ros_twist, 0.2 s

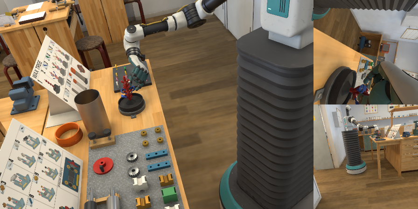R 480 -405 942, 77 29 -57, -37 93 -2, 14, tips 15 26 124, 15 68 126, 6 43 72, -10 40 64, -22 40 57. Base. Camera 881 628 1657, -34 -72 -60, -83 53 -16

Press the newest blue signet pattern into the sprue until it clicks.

twist: {linear: {x: -0.011, y: -0.006, z: 0.011}, angular: {x: 0.00, y: 0.00, z: 0.00}}
gripper: {position: 0.015}
thumb: {thumb_x: 0.000, thumb_y: 0.000, thumb_z: 0.000}
index: {index_x: 0.000, index_y: 0.000, index_z: 0.000}
middle: {middle_x: 0.000, middle_y: 0.001, middle_z: 0.005}
ring: {ring_x: 0.000, ring_y: 0.002, ring_z: 0.005}
little: {little_x: -0.001, little_y: 0.000, little_z: 0.005}
cmd_vel: {linear: {x: 0.000, y: 0.000}, angular: {z: 0.00}}
